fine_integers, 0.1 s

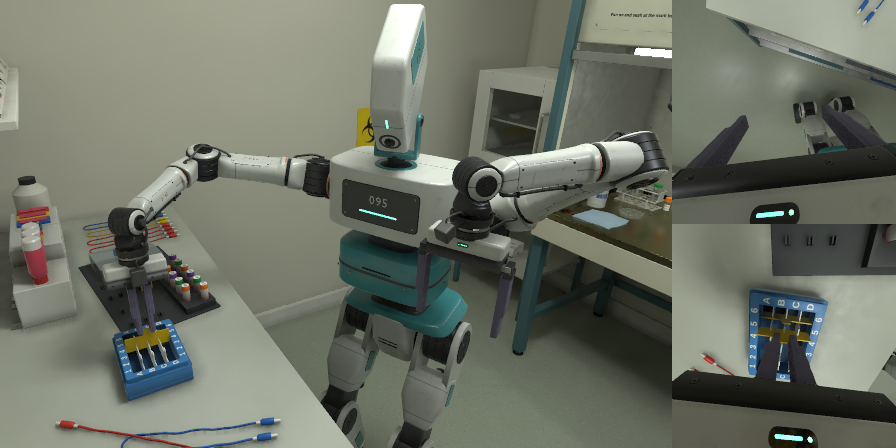R 540 -385 94, 6 10 -99, -90 43 -1, 16. L 342 278 280, 0 0 -100, 0 -100 0, 128. Base. Camera 1073 496 781, -76 -50 -41, -56 83 2
54017,-38550,9351,-16222,25636,833,1565,34221,27753,27955,31414,5,4,12800,0,0,0

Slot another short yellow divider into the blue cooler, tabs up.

54125,-38544,7440,-16215,25663,967,0,34200,27750,27969,31414,5,3,12800,-6,5,2
